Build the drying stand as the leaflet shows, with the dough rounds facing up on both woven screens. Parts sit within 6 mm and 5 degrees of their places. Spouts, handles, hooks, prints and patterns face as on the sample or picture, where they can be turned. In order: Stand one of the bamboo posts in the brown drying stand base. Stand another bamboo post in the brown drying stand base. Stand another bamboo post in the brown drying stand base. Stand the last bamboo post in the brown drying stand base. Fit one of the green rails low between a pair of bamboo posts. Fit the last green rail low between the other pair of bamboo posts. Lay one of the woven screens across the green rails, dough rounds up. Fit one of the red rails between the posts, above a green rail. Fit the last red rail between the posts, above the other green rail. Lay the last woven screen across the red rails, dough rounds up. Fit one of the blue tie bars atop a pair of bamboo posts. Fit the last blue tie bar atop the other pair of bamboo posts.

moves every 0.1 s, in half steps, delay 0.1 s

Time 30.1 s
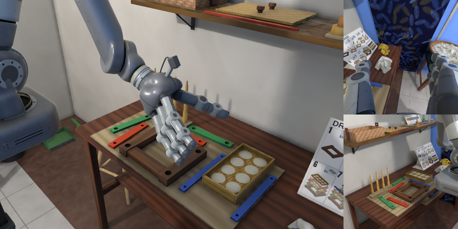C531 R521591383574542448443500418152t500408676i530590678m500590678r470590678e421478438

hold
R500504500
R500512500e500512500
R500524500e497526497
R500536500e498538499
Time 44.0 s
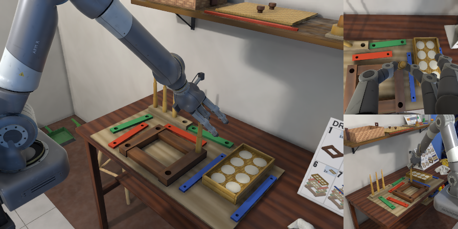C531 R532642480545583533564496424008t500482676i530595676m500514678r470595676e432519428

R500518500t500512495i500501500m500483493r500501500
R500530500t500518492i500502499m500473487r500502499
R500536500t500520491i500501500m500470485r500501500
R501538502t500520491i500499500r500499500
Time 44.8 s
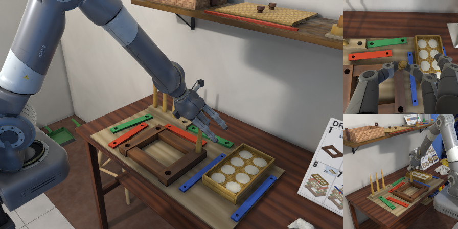C531 R532649480545582534564496424007t500483675i530595676m500513677r470595676e438521427

hold
hold
R498516501
R496504501t500515494m500476489
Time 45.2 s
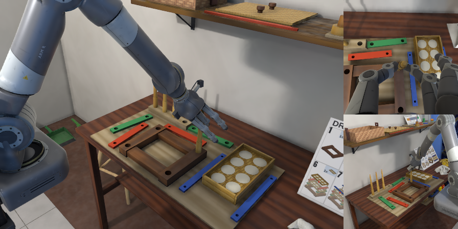C531 R532649480546582534564496424007t500483675i530595676m500513677r470595676e439522426

R499502502t500505498m500491497
R500500500t500499500m500501500
Rt500498500m500502500
Rt500497500m500503500
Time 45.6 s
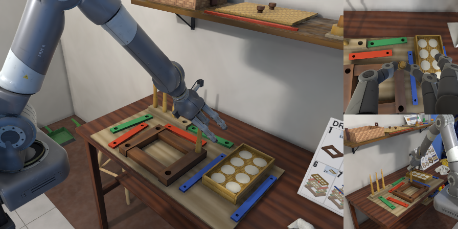C531 R531648480545583533564496424009t500481675i530595676m500514678r470595676e437521427

Rt500496500m500504500
Rt500489500i500514493m500512500r500514493
R500500500t500489500i500517491m500512500r500517491
Rt500493500i500521488m500508500r500521488
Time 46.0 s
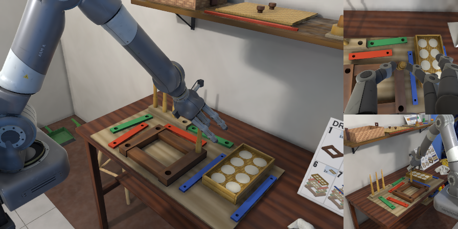C531 R531649480545583533564496424023t500475675i530601673m500522678r470601673e437521428

R490492494i500517488r500517488
R474482486i500512490r500512490
R456476489
R440476502i500503497r500503497
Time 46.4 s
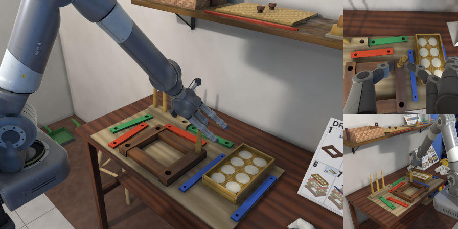C531 R527646478545583533564496424034t500470675i530619662m500527678r470619662e434519426

R428480516t500501500i500506495m500498500r500506495
R418480526t500506498i500504496m500490497r500504496
R422482532t500502500i500506494m500497500r500506494e441482497
R441488535t500508498i500501499m500489497r500501499
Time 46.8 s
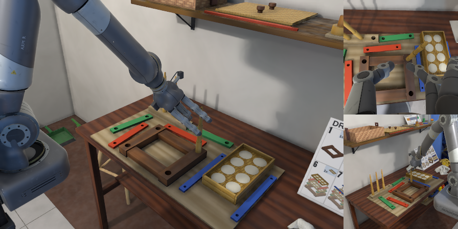C531 R511641482545583533564496424027t500472675i530621660m500523677r470621660e420514425

R460492536t500499501i500503497m500504502r500503497
R462492542
R466492549e479500516
R474494559
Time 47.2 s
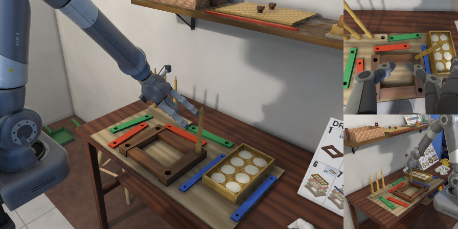C531 R501639491545583533564496424027t500473675i530624657m500524678r470624657e412513428

R480496565
R482500579500496500500
R488502592502490499500
R500508599500484500500
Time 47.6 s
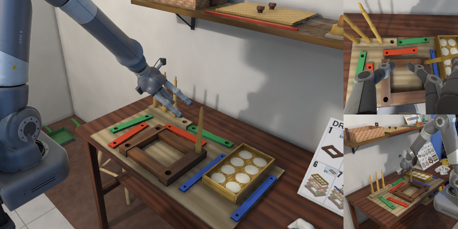C531 R497638507544583534566496425029t500473676i530624657m500525678r470624657e410514435

R509514601499478498500
R517518599499470498500
R524518597502466499500
R527518592502466499500
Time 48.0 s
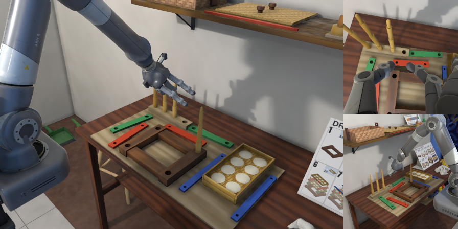C531 R499642530538583541579494439029t500472676i530624657m500525678r470624657e418520446

R526518588502468499500
R523518570502478499500
R523520546502488499500
R513514525
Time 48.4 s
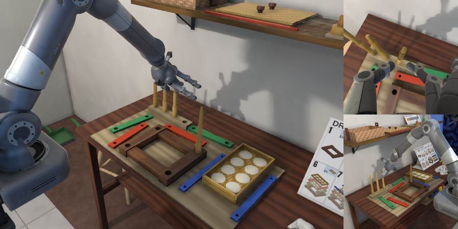C531 R505646547529583547589494455029t500472676i530624657m500525678r470624657e434529452

R507506511
hold
R500500500
hold
hold
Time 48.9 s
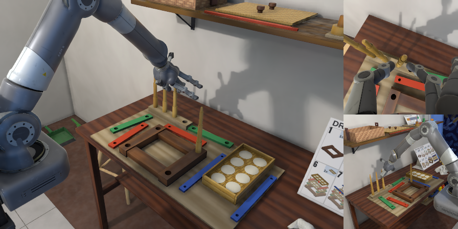C531 R506648550529583548590494456029t500472676i530624657m500525678r470624657e437531454

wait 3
R505508509m500499499
R509514516t500503499i500498502m500494498r500498502
R508510514t500503500i500501500m500497500r500501500e514512507
Rt500504501m500497501
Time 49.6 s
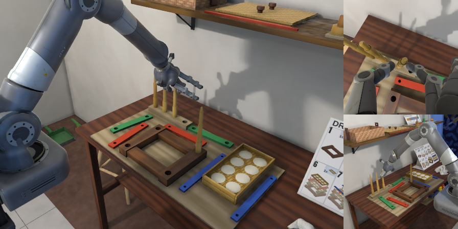C531 R507649551529583548590494456028t500473675i530624657m500524677r470624657e438533456

Rt500503501m500497501
Rt500504500m500496500
Rt500505500m500495500
Rt500505500m500495500
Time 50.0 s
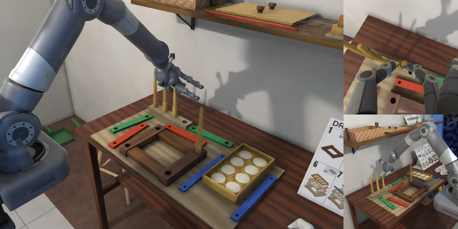C531 R508649552529583548590494456020t500476676i530625656m500519678r470625656e439534455

Rt500505500m500495500
Rt500505500m500495500
Rt500502499i500499501m500497499r500499501
Rt500504498i500497502m500492497r500497502
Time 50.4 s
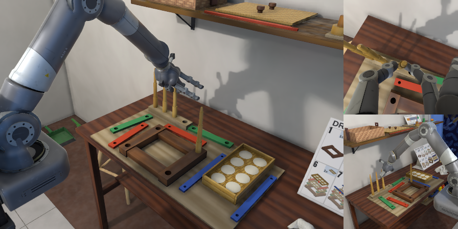C531 R508649552529583548590494456011t500481676i530625657m500516679r470625657e439534455

Rt500507496i500493506m500487494r500493506
Rt500508496i500493506m500487494r500493506
Rt500510497i500492506m500487495r500492506
Ri500492506m500487495r500492506
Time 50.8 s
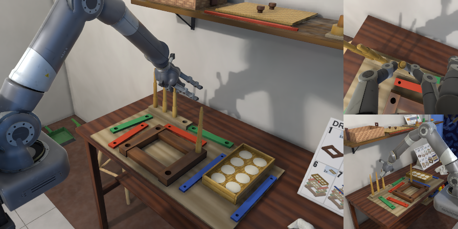C531 R508650552529583548590494456009t500481675i530619662m500514677r470619662e439534455

Rt500510497i500492506r500492506
Ri500492505m500486494r500492505
Ri500492505r500492505
R500490500i500492505r500492505
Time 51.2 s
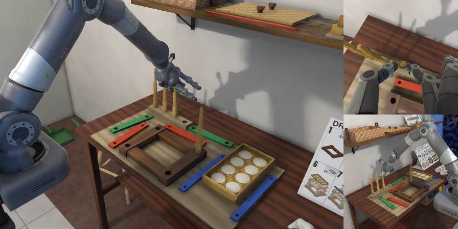C531 R508649552529583548590494456009t500482676i530609669m500514678r470609669e439534455

R500478500i500492505r500492505
R499458498i500492504r500492504
R499448498i500495502r500495502
R500458500
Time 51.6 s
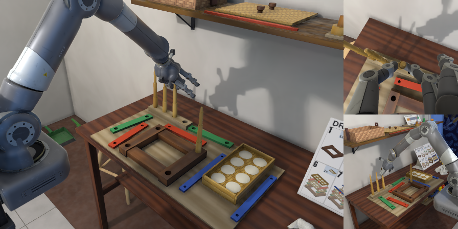C531 R508643552529583548590494456008t500482676i530599675m500514678r470599675e438532454

R500480500i500497501r500497501
hold
R500498500
hold
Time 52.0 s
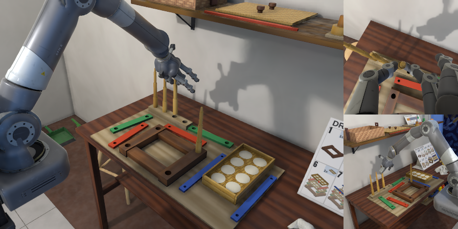C531 R508639552529583548590494456008t500482676i530596676m500514678r470596676e435530453

hold
R498492492
R497484480
R493480458
R491482436
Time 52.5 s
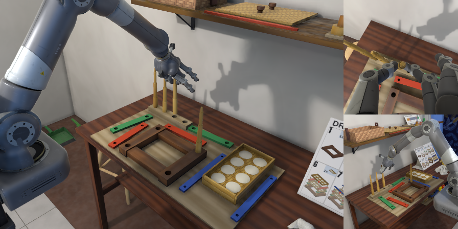C531 R507637550529583548590494456008t500482676i530596676m500514678r470596676e435528451

R486480417
R483476405t500506498i500498501m500491497r500498501
R482476403t500505498i500499501m500492497r500499501
R484478403t500506498m500491497
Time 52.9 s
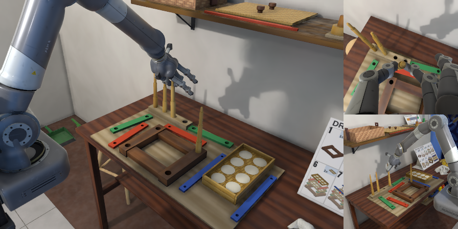C531 R504632533529583548590494456009t500482676i530596676m500514678r470596676e430520437

R485478400t500507497m500489496
R485478400t500508497m500487495
R489482399t500509496m500486494
R493488398501500502500
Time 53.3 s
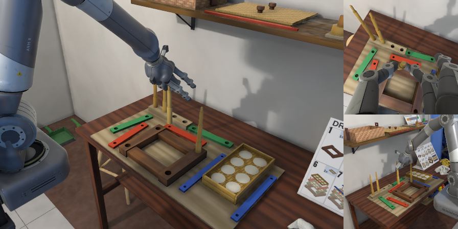C531 R500627511529582548590494456009t500482676i530595677m500514678r470595677e420514423

R497494397
R499500397499500504500
R501506398
R504512399
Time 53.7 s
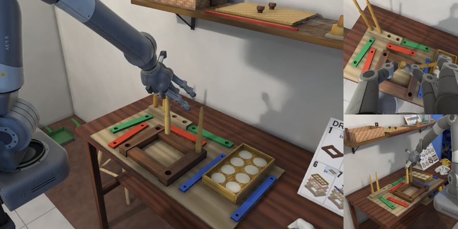C531 R499626488529582549590495456008t500482675i530595677m500514678r470595677e410511415

R506518399501502502500
R506524401t500508497m500488495
R507528403t500507497m500489496
R506528407t500504499m500494498
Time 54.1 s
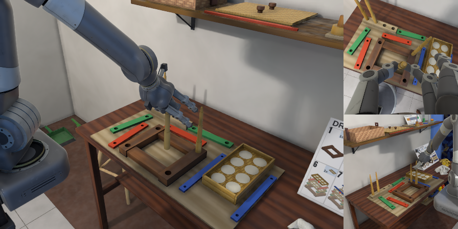C531 R500630466528582549589496455008t500482675i530595677m500514678r470595677e406510412

R504524424i500502499r500502499
R503522443t500505498i500503498m500493497r500503498
R501524466t500504498m500494498
R501526487i500504498r500504498
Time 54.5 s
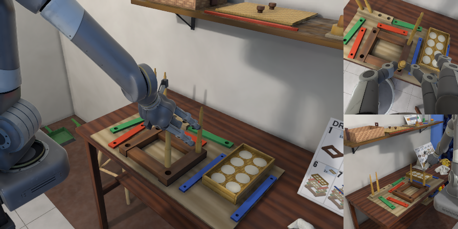C531 R500635449528582549589497455009t500482676i530596676m500514678r470596676e409511409

R501518496i500504498r500504498
R499510498i500504498r500504498
hold
hold
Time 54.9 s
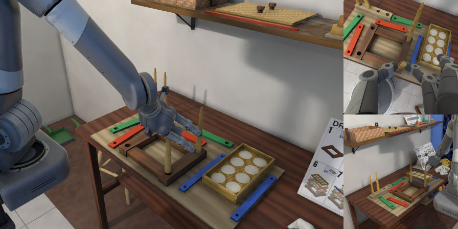C531 R501639447528583549589497455010t500481676i530600674m500514678r470600674e413511409

hold
hold
hold
hold
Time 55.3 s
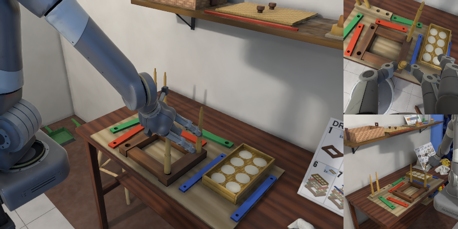C531 R500639447528583549589496455010t500481675i530601673m500514678r470601673e413511409

hold
R503500497
R505502496
R504506499
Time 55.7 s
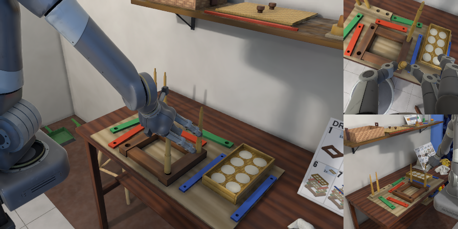C531 R501639446528583549589496455010t500481675i530601673m500514678r470601673e413511409

R500508500
R498510501
R500512500
R500510500t500505498m500492497
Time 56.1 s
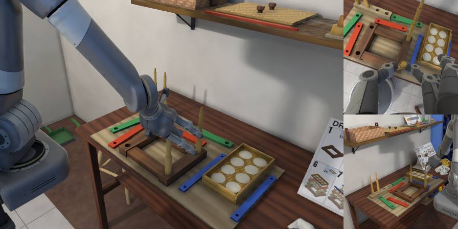C531 R501641446528583549589496455009t500482675i530601673m500515678r470601673e415511409

Rt500506498i500497501m500491496r500497501
R498506501t500507498i500496502m500489496r500496502
Rt500508498i500495502m500488496r500495502
R500508500t500511496i500498501m500484493r500498501
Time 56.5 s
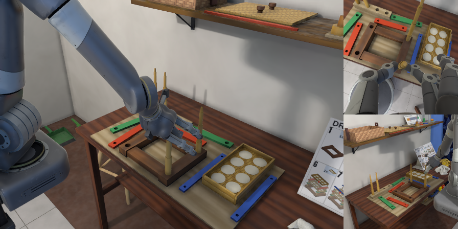C531 R501642446528583549589496455009t500482675i530599674m500514677r470599674e415512408

R499518502t500517493i500500501m500474488r500500501
R499530502t500519492i500500501m500470485r500500501
R499538502t500519492i500498501m500470485r500498501
R497540505i500498501r500498501
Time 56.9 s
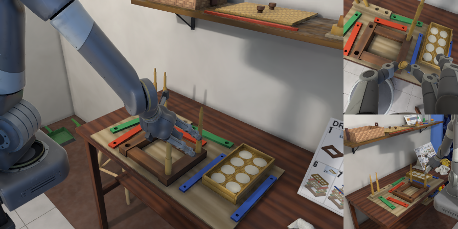C531 R501644446528582549589496455007t500483675i530598675m500514677r470598675e417512408

R497540505
R499538504i500499500r500499500
R499530502
R499530502
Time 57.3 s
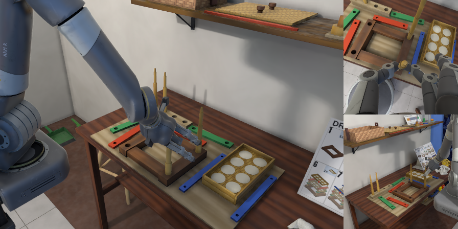C531 R501649447528582549589496455007t500484675i530596676m500514677r470596676e422513408

hold
hold
R498516501
R498504499t500514495m500477490
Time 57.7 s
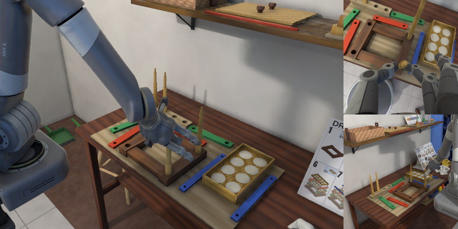C531 R501649447529582549589496455007t500484674i530595676m500514677r470595676e422513408

R498502501499500502500t500505498m500492497
R499500502t500500499m500501500
Rt500498500m500502500
Rt500497500m500503500
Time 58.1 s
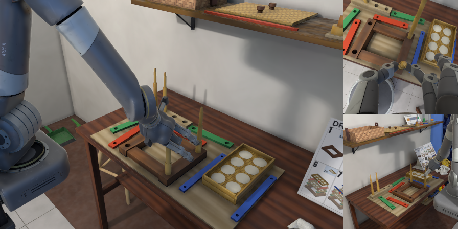C531 R500648447528583549589497455010t500482675i530595676m500516677r470595676e421513408

Rt500496500m500503500
Rt500489500i500514493m500510500r500514493
Rt500490501i500520489m500510501r500520489
Ri500522486r500522486
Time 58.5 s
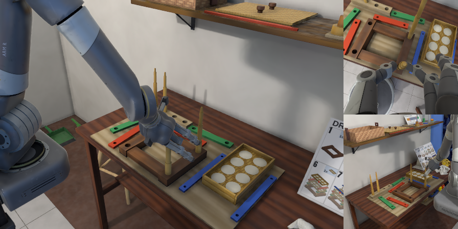C531 R500649447528583549589497455022t500476675i530601673m500522677r470601673e421513408

R496496495i500516489r500516489
R488480478i500511491m500501500r500511491
R477462469500502500500i500507494r500507494
R466442474500504500500
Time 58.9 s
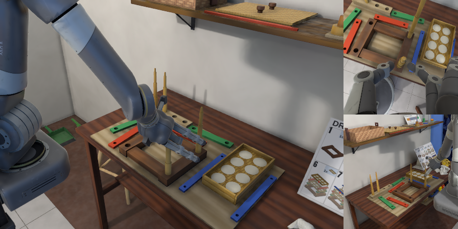C531 R499646444528583549589497455033t500471676i530622660m500527678r470622660e418512408

R461428488500504500500t500501500i500504496m500498500
R459420503500504500500t500504499i500503497m500493498r500503497
R460422519498506501500t500501500i500505496m500499500r500505496e386500525
R463436541498506501500
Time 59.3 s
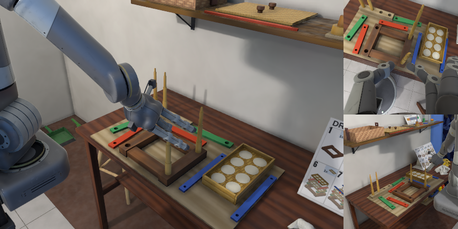C531 R490629442531583548587496451028t500472675i530619662m500524677r470619662e396510410

R471452562500504500500m500502501
R479468582500502500500i500504496r500504496
R484482593500502500500
R490494600500502500500
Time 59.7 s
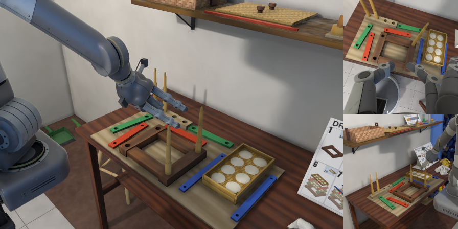C531 R484620457532583545585495448030t500472676i530622659m500526678r470622659e379511415

R495500603502502499500i500504496r500504496
R495504603502504499500i500503497r500503497
R495506603
R495506603501502498500
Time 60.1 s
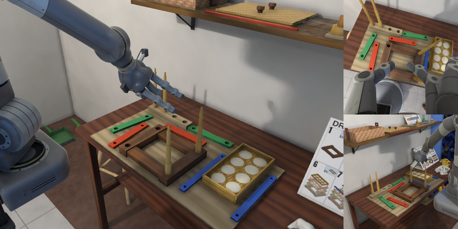C531 R483620480533583544584495446030t500472676i530621660m500526678r470621660e382511416

R497504596501502498500
R498504575i500503497r500503497
R499502556
R498502546502502499500
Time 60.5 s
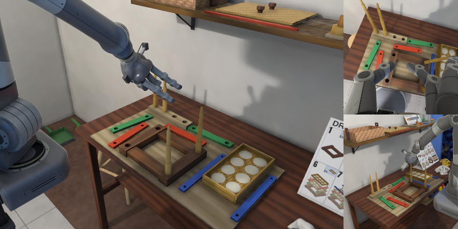C531 R482621499535583544583494445030t500472676i530620661m500525678r470620661e392510417

R500504546i500503497r500503497
R499506544
R502504539i500503497r500503497
R501504535i500503497r500503497
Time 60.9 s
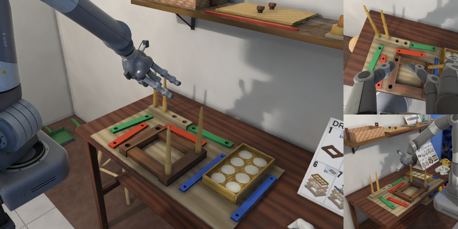C531 R482622509535583544583494444030t500472676i530618663m500525678r470618663e402510416

R499506534i500503497r500503497e549508497
R501508533500502500500e546508502
R503506532i500505496r500505496e540508510
R502512547i500506495r500506495e551512519
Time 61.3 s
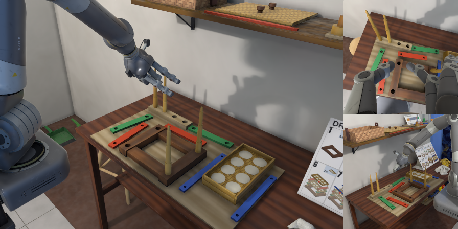C531 R482624516535583543582495444030t500472676i530615665m500525678r470615665e413511416

R505520563e566522530
R509526572i500505496r500505496e571528541
R513532577i500505496r500505496e567532554
R514538581501502498500i500505496r500505496e560536567
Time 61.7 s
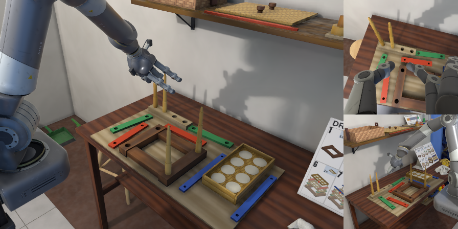C531 R484628531535583543582495444030t500472676i530620661m500525678r470620661e427516422

R514546583i500503497r500503497
R519550584
R521552584i500502498r500502498
R521550577
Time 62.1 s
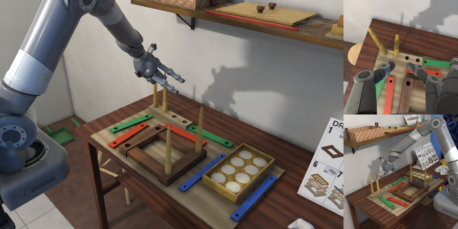C531 R488639549536583543582494443030t500472676i530624658m500525678r470624658e441526438

R521538561
R521526540
R516514521
R510506508
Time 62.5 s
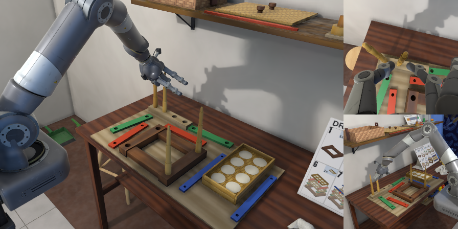C531 R492647561536583543582494443030t500472676i530625657m500525678r470625657e447536451

hold
hold
hold
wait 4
R506506509t500501500m500498500
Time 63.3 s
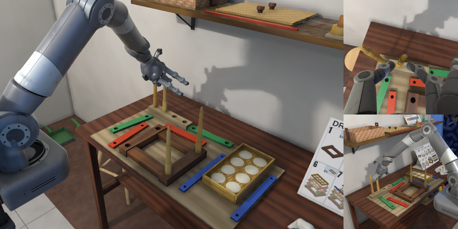C531 R493648562536582543582494443030t500472676i530625657m500525678r470625657e448537451

R512512515t500504499i500497503m500494498r500497503
R509510512t500504500i500501500m500495500r500501500e516516506
Rt500504500m500496500e510508499
Rt500504501i500501499m500497501r500501499
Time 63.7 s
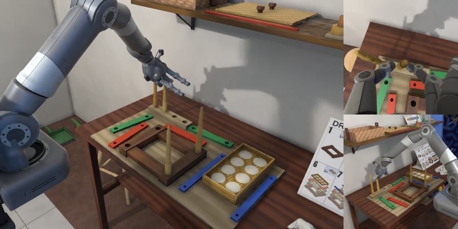C531 R495650564536583543582494443023t500475675i530624658m500521677r470624658e450539453

Rt500504500m500496500
Rt500504500m500496500
Rt500505500m500495500
Rm500496500
